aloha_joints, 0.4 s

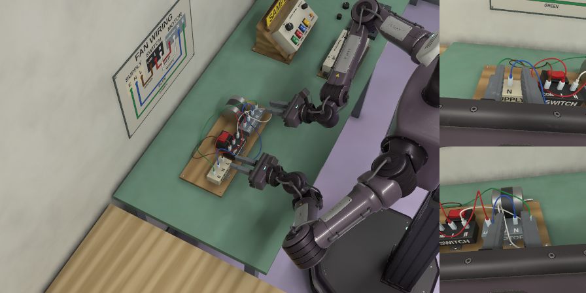R joints 85 27 -120 116 -1 -86 -62, 532 -25 128, 94 -1 -33, -1 -100 -1, 22. L joints 60 62 -118 119 68 -42 -131, 535 229 124, 99 0 -17, 0 -100 0, 22. Torso joints 700. Base. Camera 88 1097 1667, 28 -48 -83, -88 -48 -2
[1.056, 1.078, -2.063, 2.080, 1.189, -0.726, -2.281, 0.20, 1.486, 0.465, -2.096, 2.024, -0.019, -1.503, -1.077, 0.20, 0.700, 0.000, 0.000, 0.000]

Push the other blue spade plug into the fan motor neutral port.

[1.136, 1.207, -2.024, 2.277, 1.124, -0.787, -2.343, 0.20, 1.385, 0.584, -1.837, 2.162, -0.070, -1.569, -1.278, 0.20, 0.701, 0.000, 0.000, 0.000]
